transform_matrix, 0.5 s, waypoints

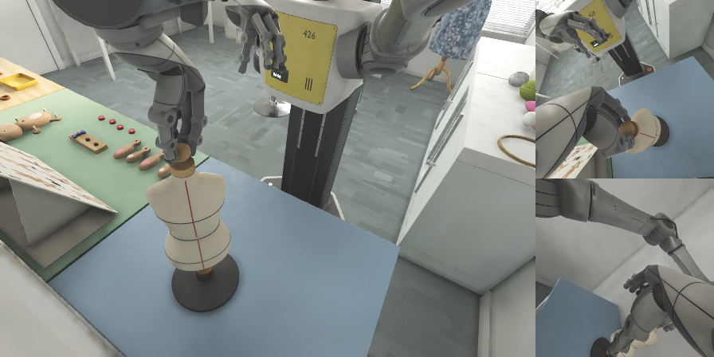R 368 70 382, 28 30 -91, 20 91 36, 101, tips 9 -7 134, 25 110 135, 7 110 135, -11 110 131. L 645 157 368, 31 13 -94, 86 39 33, 23, tips 16 -33 133, 24 -72 135, 6 -72 135, -11 -68 131. Base. Camera 811 430 602, -59 -43 -68, -62 78 5
right matrix: -0.940 0.200 0.277 0.368 0.283 0.910 0.302 0.070 -0.192 0.362 -0.912 0.382; gripper: 0.101; thumb: 0.009 -0.007 0.134; index: 0.025 0.110 0.135; middle: 0.007 0.110 0.135; ring: -0.011 0.110 0.131
left matrix: -0.408 0.860 0.307 0.645 0.913 0.388 0.127 0.157 -0.010 0.332 -0.943 0.368; gripper: 0.023; thumb: 0.016 -0.033 0.133; index: 0.024 -0.072 0.135; middle: 0.006 -0.072 0.135; ring: -0.011 -0.068 0.131
base: 0.000 0.000 0.000

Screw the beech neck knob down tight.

right index: 0.025 0.109 0.136; ring: -0.011 0.111 0.131
left matrix: 0.674 0.695 0.250 0.645 0.739 -0.634 -0.228 0.157 0.000 0.338 -0.941 0.368; gripper: 0.007; thumb: 0.016 -0.047 0.129; index: 0.023 -0.062 0.132; middle: 0.006 -0.066 0.133; ring: -0.011 -0.067 0.131
